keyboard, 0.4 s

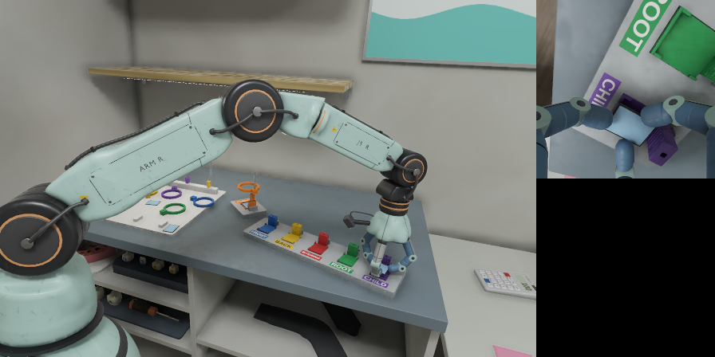R 279 459 644, -4 100 -6, 57 7 82, 30, tips 0 -21 131, 21 11 131, -20 11 131. Base. Camera 487, 1 35 94, 100 -4 0

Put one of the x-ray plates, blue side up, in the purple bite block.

> d1 f2 w1 x14
